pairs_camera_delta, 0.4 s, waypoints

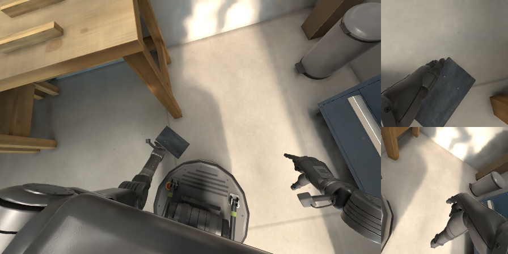R 378 165 481, 7 40 91, 7 -92 40, 72, tips 15 -12 123, 15 106 124, 6 44 75, -10 40 66, -22 38 60. L -187 105 967, 44 -48 76, 65 -41 -64, 30, tips 56 -104 75, 27 -143 97, 4 -153 102, -17 -145 97, -39 -123 85. Base. Head 15 50. Camera 1011, -12 -22 -97

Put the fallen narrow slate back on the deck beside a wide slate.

R: position x=+0 y=+0 z=+0 rotation rx=+0.0 ry=+0.1 rz=+0.0 grip=-1 thumb thumb_x=+0 thumb_y=+0 thumb_z=+0 index index_x=+0 index_y=+0 index_z=+0 middle middle_x=+0 middle_y=+0 middle_z=-1 ring ring_x=+0 ring_y=+0 ring_z=+0 little little_x=+0 little_y=+0 little_z=+0 | L: position x=+1 y=+0 z=+4 rotation rx=-0.1 ry=-0.1 rz=+0.0 grip=-1 thumb thumb_x=+1 thumb_y=+0 thumb_z=+0 index index_x=+0 index_y=+0 index_z=+0 middle middle_x=+0 middle_y=+0 middle_z=+0 ring ring_x=+0 ring_y=+0 ring_z=+0 little little_x=+0 little_y=+0 little_z=+0 | base forward=+0 left=+0 turn_left=+0.0
